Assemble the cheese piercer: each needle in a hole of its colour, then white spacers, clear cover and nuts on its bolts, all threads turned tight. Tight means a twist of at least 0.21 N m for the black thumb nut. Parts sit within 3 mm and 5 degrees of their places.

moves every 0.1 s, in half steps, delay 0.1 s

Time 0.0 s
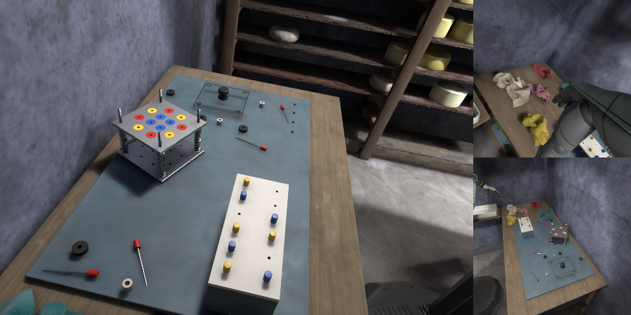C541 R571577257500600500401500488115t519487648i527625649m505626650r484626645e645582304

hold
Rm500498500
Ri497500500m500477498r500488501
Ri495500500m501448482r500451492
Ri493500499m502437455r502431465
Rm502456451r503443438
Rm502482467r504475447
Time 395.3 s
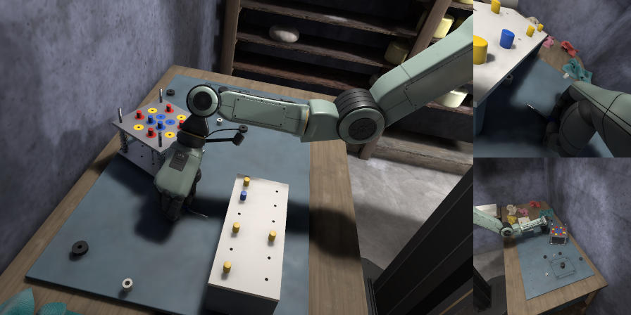C541 R485651372500600500459500409001t522540629i524568631m508553590r487549579e578590396

R500500500t501503498i501497498m500499496r500500496
R500490500
R500480500t500504498i500496498m500500496r500500496
R502476499t500504499m500500496r500500497
R502474499m500500496r500500497
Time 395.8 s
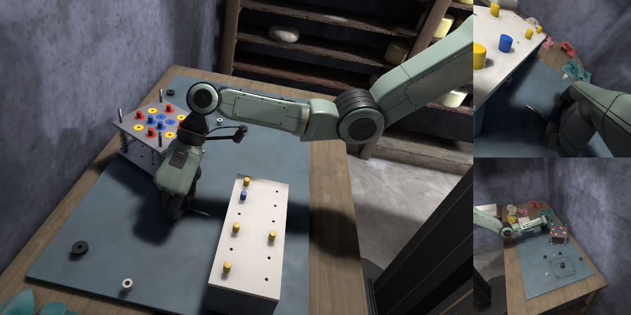C541 R485649372500600500459500409000t522541628i525567630m508552585r487549575e578590396

R500466500500502500500t501504499m500500496r500501497
R500462500499504498500
R499488498499506498500m500501497r500501498
R499520498500506500500
R500534500500504500500m500501498r500501498
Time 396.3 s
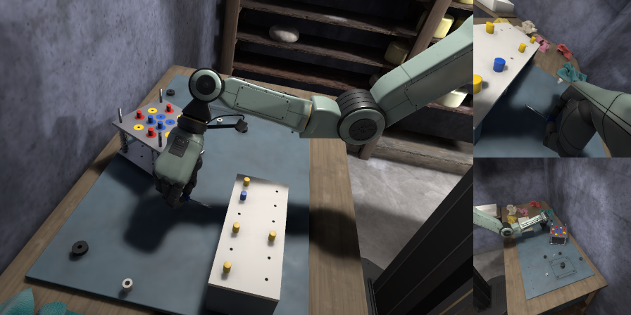C541 R485642372500600500457500410000t522541628i525567630m508553580r487550571e579591396

R500532500
R500528500
R500522500
R500512500
hold
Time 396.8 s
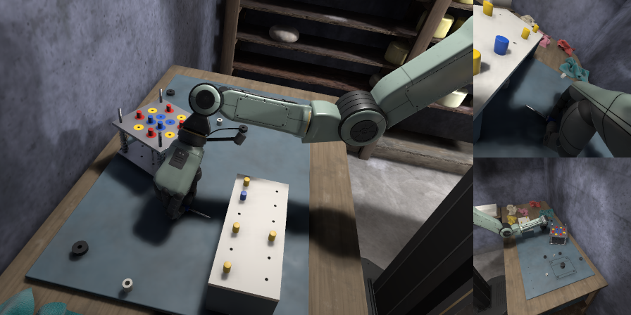C541 R485650372501600500455500411000t522541628i525567630m508554578r487551569e579591396

hold
hold
Rt500502499i500498499
Rt501500500i500499500
Rt500499500i500501500
Rt500499500
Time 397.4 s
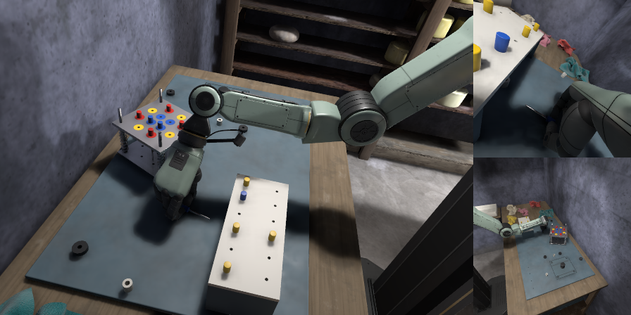C541 R485651372500600500455500411001t522540629i524568631m508554578r487551569e580591396

Rt500499500i500501500
Rt500498500i500502500
Rt500495500i499505500m500500501r500500501
Rt500495500i499508500m500499506r500498505
Rt500497500m500500507r500498507
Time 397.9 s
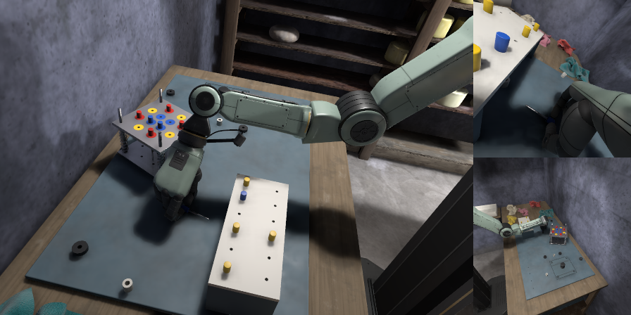C541 R485651372500600500455500411007t522536628i524572631m508553579r487551570e580591396

Rt500500501m500500507r500499507
Rt500501500m499500506r500500505
Rr500500503
Rr500500502
Rm500500501
hold
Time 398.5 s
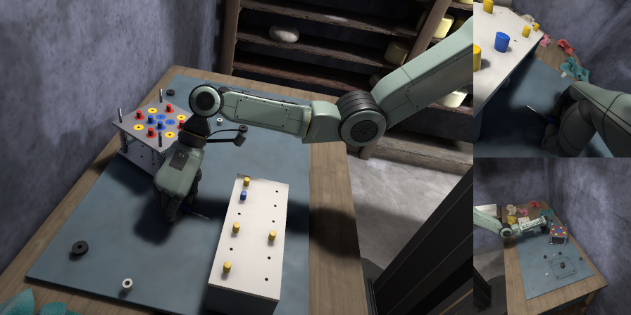C541 R485651372500600500455500411010t522536628i523577631m508552589r487549579e580591396

hold
R500492500
R500478500
R500464500
R500454500
R500454500
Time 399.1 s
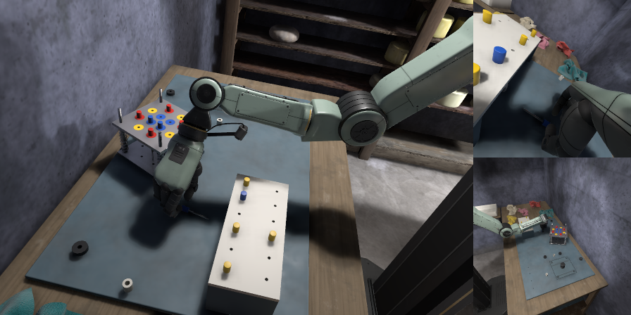C541 R485645372500600500455500411010t522536628i523577631m508552589r487549579e580591396

R500460500
R500472500
hold
hold
hold
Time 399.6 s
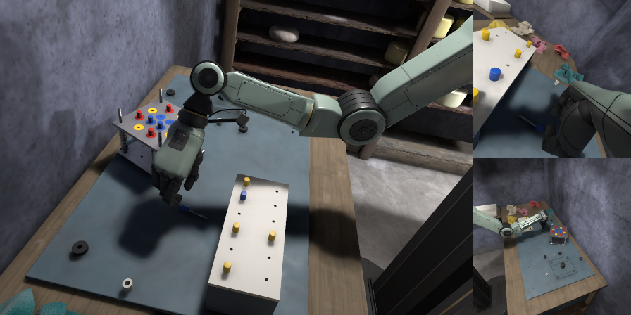C541 R485637371500600500455500411010t522536628i523577631m508552589r487549579e579591396

hold
R500514500t500499500i500501499
R501530502500498500500
R501540502500496500500i500501500
R500542500
R500538500
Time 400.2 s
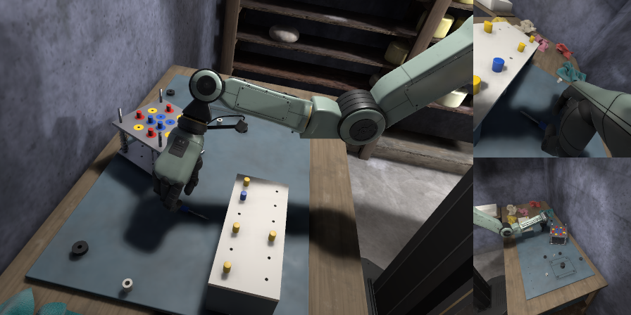C541 R485643372500600500456500410011t522535628i524578630m508553589r487549579e579591396

R500532500
R500524500
R503516500
R500508500
R500502500
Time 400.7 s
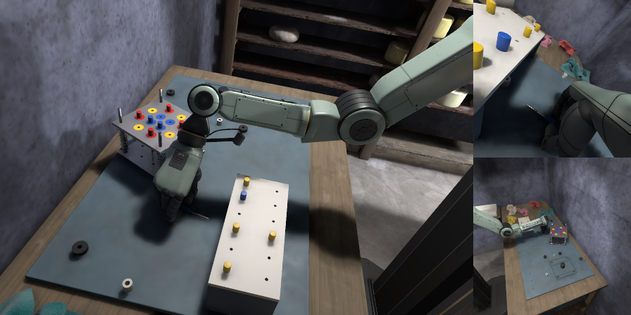C541 R485651372500600500457500410011t522535628i524578631m508553589r487549579e579591396

hold
hold
R500500500t500501500i500498500
Rt500505500i500495500
hold
Ri500495500
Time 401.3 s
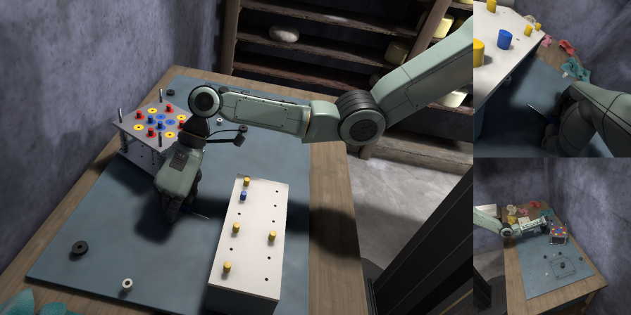C541 R485651372500600500457500410009t522537628i524576631m508553589r487549579e579591396

Ri500495500
Ri501495500
Rt500501500i501495500
Rt500503500i501495500
Rt500499500i500499500
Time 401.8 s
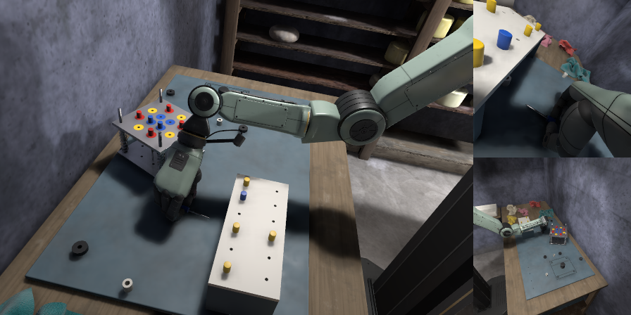C541 R485651372500600500457500410001t522540629i525569631m508553589r487549579e579591396

Rt500501499i500498498m500500499r500500499
R500500500t501503498i501497497m500500496r500500496
R500490500
R500480500t501504499i500497499m500500496r500500496
R500476500m500500496r500500497
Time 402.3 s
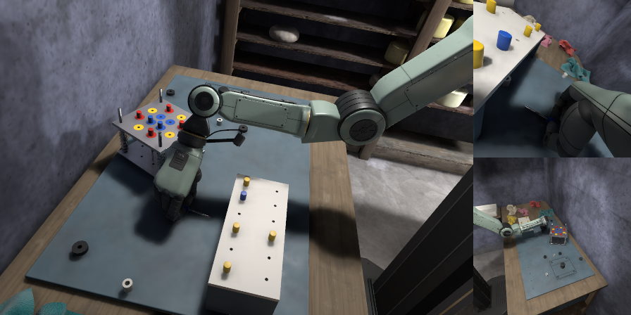C541 R485650372500600500457500410000t522541628i525567630m508553586r487549576e579591396

R500474500m500500496r500500497
R500466500t500504499i501496499m500500496r500501497
R500462500m500500496r500501497
R500488500500502500500
R500520497500504500500m500501498r500501498
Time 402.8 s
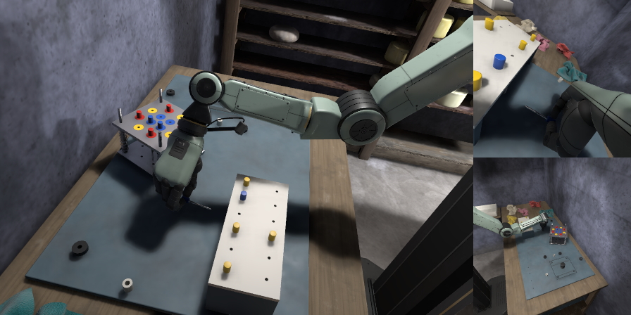C541 R485642372500600500456500410000t522541629i525567631m508553580r487550571e579591396

R500534497
R500532500
R498526501
R500522500
R500512500
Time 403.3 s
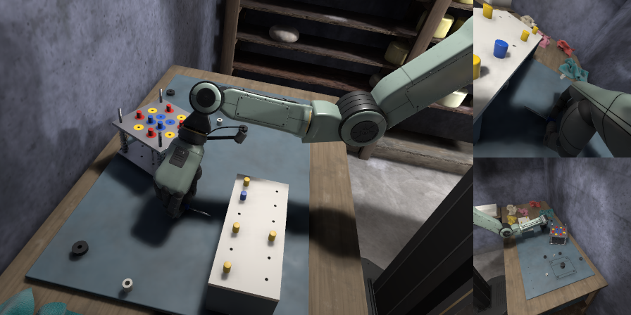C541 R485649371500600500455500411000t522541629i525567631m508554578r487551569e580591396

hold
hold
Rt500503499i500497499
Rt500501500i500499500
Rt500499500i500501500
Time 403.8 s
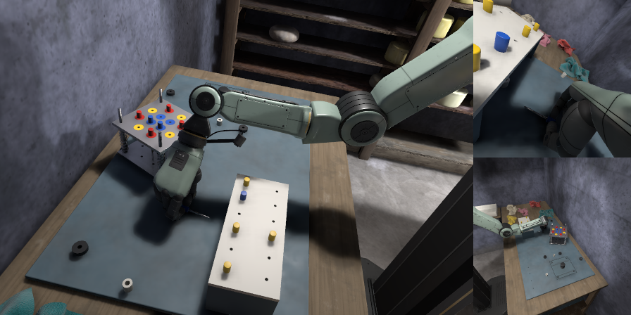C541 R485651371500600500455500411000t522541629i525567631m508554578r487551569e580591396

hold
Ri500501499
Rt500499500
Rt500496500i500503500
Rt500493500i499508500m500499503r500499503
